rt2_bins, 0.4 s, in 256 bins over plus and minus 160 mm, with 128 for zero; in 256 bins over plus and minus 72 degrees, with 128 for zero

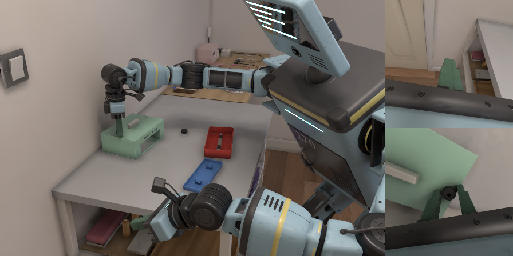R 620 -449 96, 0 0 -100, 18 98 0, 32. L 704 108 125, 58 -64 -51, -74 -67 0, 0. Base. Camera 847 779 683, -35 -83 -43, -92 39 0

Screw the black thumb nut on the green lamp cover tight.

0 128 127 128 128 128 126 180 128 128 128 128 128 128 255 128 128 128
